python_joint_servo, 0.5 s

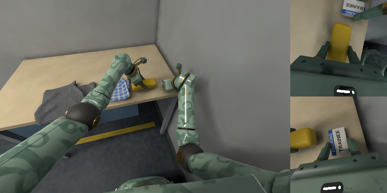R joints 30 -14 9 96 148 90 136, 618 -198 829, 64 8 -76, 13 -99 1, 54. L joints 63 -12 -21 42 61 -91 -34, 639 -50 840, 15 -51 -85, -99 -15 -8, 56. Torso joints 289. Base. Head -6 52. Camera 161 -8 1318, 62 -6 -79, -10 -100 0
right.servo_j([0.528, -0.242, 0.154, 1.677, 2.577, 1.577, 2.367])
right.gripper.move(0.054)
left.servo_j([1.105, -0.216, -0.358, 0.740, 1.072, -1.590, -0.598])
left.gripper.move(0.056)
torso.move(0.289)
base.move(0.000, 0.000, 0.000)
head.move(-0.100, 0.902)

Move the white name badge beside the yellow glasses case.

right.servo_j([0.509, -0.214, 0.127, 1.666, 2.609, 1.548, 2.408])
right.gripper.move(0.049)
left.servo_j([1.102, -0.220, -0.364, 0.712, 1.061, -1.551, -0.625])
left.gripper.move(0.050)
